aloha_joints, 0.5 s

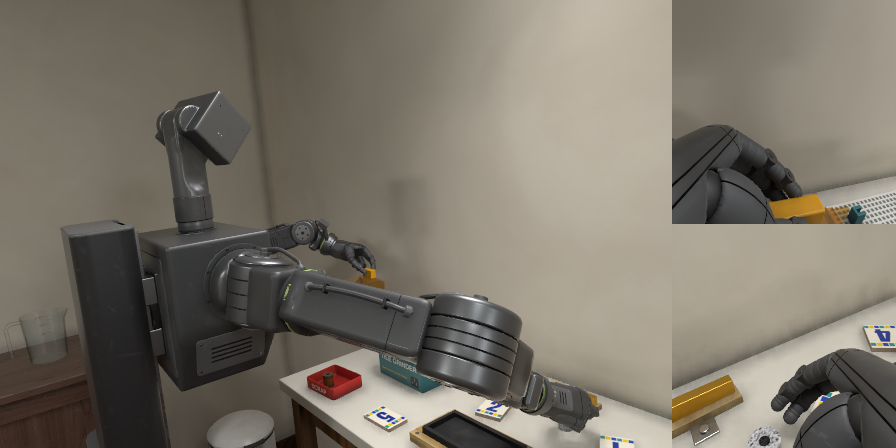R joints 78 75 -113 108 2 -40 158, 549 -365 842, 56 43 -70, 61 -79 0, 31, tips 13 18 104, 20 63 106, 5 62 105, -8 34 55, -18 33 49. L joints 55 65 -50 112 85 -44 56, 539 179 1023, 1 -74 -67, -100 0 0, 11, tips 12 -27 104, 19 -51 105, 5 -51 106, -9 -36 47, -18 -35 43. Torso joints 686. Base. Camera -194 -845 1321, 53 84 -13, 83 -54 -10
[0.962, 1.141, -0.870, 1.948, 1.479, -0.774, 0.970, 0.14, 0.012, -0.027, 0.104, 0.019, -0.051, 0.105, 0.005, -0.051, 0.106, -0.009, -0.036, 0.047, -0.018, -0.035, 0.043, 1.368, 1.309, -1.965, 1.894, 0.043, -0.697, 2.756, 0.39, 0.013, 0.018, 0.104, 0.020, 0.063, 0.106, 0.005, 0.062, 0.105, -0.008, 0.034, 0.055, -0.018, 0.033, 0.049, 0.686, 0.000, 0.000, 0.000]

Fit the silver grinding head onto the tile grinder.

[0.962, 1.143, -0.869, 1.949, 1.480, -0.774, 0.970, 0.00, 0.014, -0.040, 0.100, 0.018, -0.043, 0.103, 0.005, -0.045, 0.103, -0.009, -0.036, 0.047, -0.018, -0.035, 0.043, 1.313, 1.248, -1.952, 1.837, -0.008, -0.703, 2.819, 0.41, 0.013, 0.017, 0.104, 0.020, 0.061, 0.105, 0.005, 0.062, 0.105, -0.008, 0.034, 0.056, -0.018, 0.033, 0.050, 0.686, 0.000, 0.000, 0.000]
